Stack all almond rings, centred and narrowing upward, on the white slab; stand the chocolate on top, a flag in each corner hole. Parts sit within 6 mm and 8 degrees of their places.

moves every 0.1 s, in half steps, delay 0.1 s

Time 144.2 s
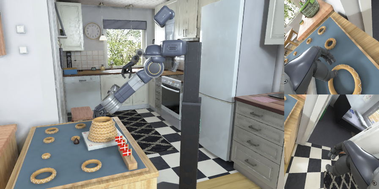C513 R472563697499600500400499508023t515528624i524566625m506565625r490540566l478539560e571540699 L431623591500600500594500534023t515472625i524434625m507435625r490460566l478461559e463574521

L500520498
L500518496
L502516498
hold
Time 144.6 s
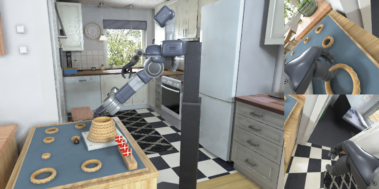C513 R472563697499600500400499508023t515528624i524566625m506565625r490540566l478539559e571540699 L431628591500600500594500533023t515472625i524434625m507435625r490460566l478461559e464576521

hold
Lt500495500i500504500m500504500
Li500505500m500505500
Lt500494500i499505500m500505500
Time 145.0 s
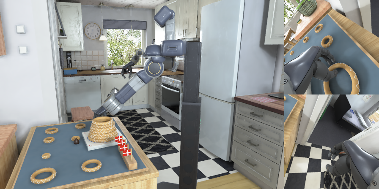C513 R472563697499600500400499508023t515528624i524566625m506565625r490540566l478539559e571540699 L431629591500600500594500533022t515472625i524435625m507435625r490460566l478461559e464576521

L500500496t500494500i499506500m500505500
Lt500495500i500505500m500505500
Lt500499500i500506500m500500499
Lt500493498i500502499m499503499
